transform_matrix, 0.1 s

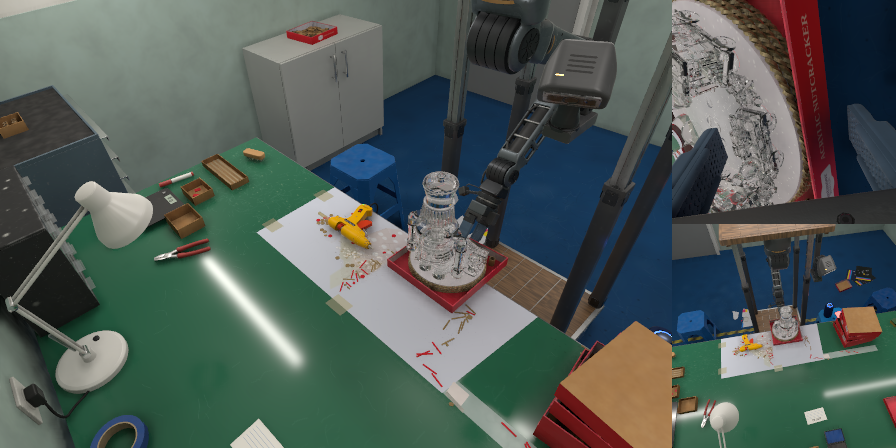R 333 5 27, 63 2 -78, -78 -3 -63, 94. Camera 1151 501 930, -44 -61 -66, -76 65 -9
matrix: 0.042 -0.777 0.629 0.333 -0.999 -0.034 0.024 0.005 0.003 -0.629 -0.777 0.027; gripper: 0.094

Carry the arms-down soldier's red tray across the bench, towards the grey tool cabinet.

matrix: 0.041 -0.666 0.745 0.333 -0.999 -0.034 0.024 0.006 0.009 -0.745 -0.667 0.023
